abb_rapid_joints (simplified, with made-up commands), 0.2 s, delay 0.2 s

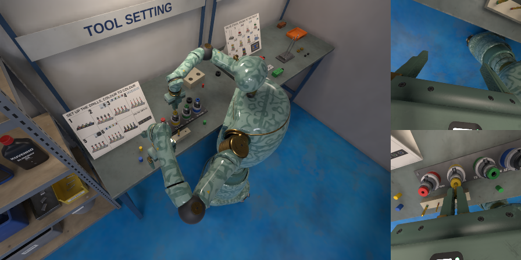R joints 108 12 -95 94 -114 105 -100, 449 -1 174, 1 0 -100, -54 -84 0, 6. L joints 122 79 -94 126 154 -131 71, 353 354 242, 0 0 -100, -42 -91 0, 110. Torso joints 321. Base. Camera 133 690 1069, 14 -54 -83, -94 -34 7
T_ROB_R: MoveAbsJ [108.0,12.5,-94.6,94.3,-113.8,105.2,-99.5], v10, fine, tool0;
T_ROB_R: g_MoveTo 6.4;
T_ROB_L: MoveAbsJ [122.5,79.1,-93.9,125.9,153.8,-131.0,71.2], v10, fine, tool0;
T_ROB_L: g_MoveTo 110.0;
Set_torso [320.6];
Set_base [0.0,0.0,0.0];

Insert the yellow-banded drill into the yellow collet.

T_ROB_R: MoveAbsJ [107.4,12.5,-94.8,94.4,-114.0,104.7,-99.2], v20, fine, tool0;
T_ROB_R: g_MoveTo 0.1;
Set_base [-0.2,-0.2,0.0];
